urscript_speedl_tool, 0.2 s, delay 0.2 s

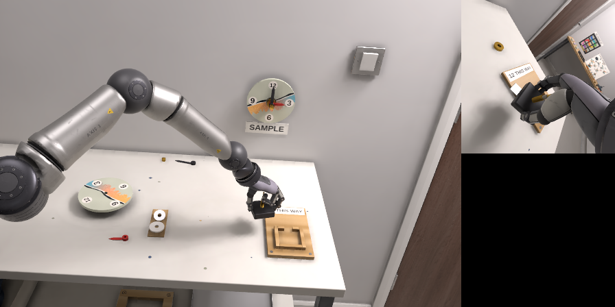R 130 748 915, -1 100 0, 97 1 23, 51, tips 12 8 105, 20 71 105, 5 71 105, -8 37 47. Base. Camera 830, 3 54 84, 100 -6 0

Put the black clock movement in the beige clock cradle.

speedl(in_tool([-0.065, 0.090, 0.056, 0.00, -0.03, 0.29]), a=5)
rq_move(142)
set_thumb([0.000, 0.000, 0.000])
set_index([0.000, 0.000, 0.000])
set_middle([0.000, 0.000, 0.000])
set_ring([0.000, 0.000, 0.000])
set_base([0.000, 0.000, 0.00])
